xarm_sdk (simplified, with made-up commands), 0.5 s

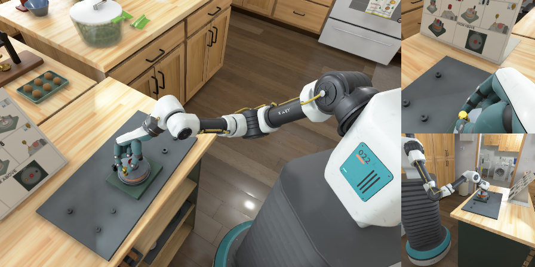R 550 -313 103, 32 55 -77, 87 -50 1, 2, tips 15 35 124, 16 58 125, 7 45 63, -10 43 56, -22 42 51. Camera 505 149 798, -24 -59 -77, -95 31 6
arm.set_servo_cartesian([550.5, -313.1, 103.0, 179.6, -39.3, 60.1])
arm.set_gripper_position(16)
arm.move_thumb(15.2, 34.9, 123.8)
arm.move_index(15.8, 58.3, 124.9)
arm.move_middle(6.5, 45.1, 62.6)
arm.move_ring(-10.4, 42.9, 55.7)
arm.move_little(-22.1, 42.0, 50.5)

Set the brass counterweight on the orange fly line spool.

arm.set_servo_cartesian([550.4, -312.9, 92.0, 179.7, -39.2, 60.1])
arm.set_gripper_position(3)
arm.move_thumb(17.1, 47.9, 119.8)
arm.move_index(17.8, 45.6, 120.1)
arm.move_middle(6.5, 45.1, 62.5)
arm.move_ring(-10.6, 43.2, 55.6)
arm.move_little(-21.7, 42.0, 50.4)
